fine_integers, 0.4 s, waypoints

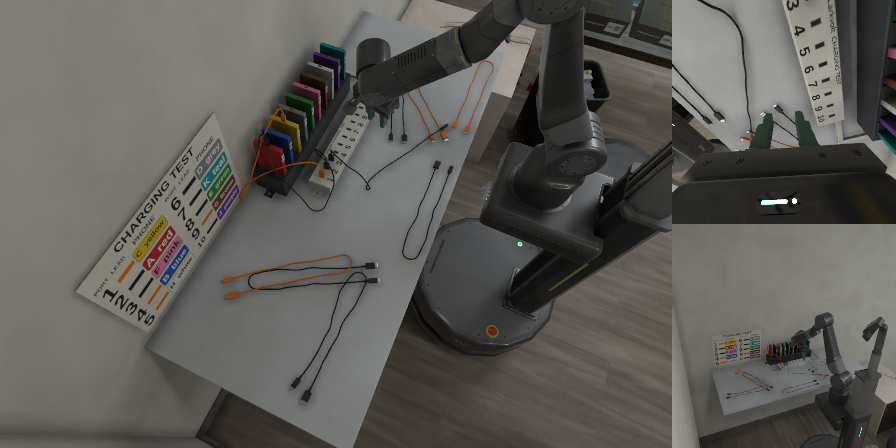R 522 51 122, -6 -18 -98, 97 -26 -1, 31. Base. Camera 289 785 991, 20 -41 -89, -90 -44 0
52240,5121,12197,23952,18427,-2425,3084,0,0,0

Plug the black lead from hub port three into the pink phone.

44570,-1963,10197,21833,13797,-8909,3169,18,-8,4
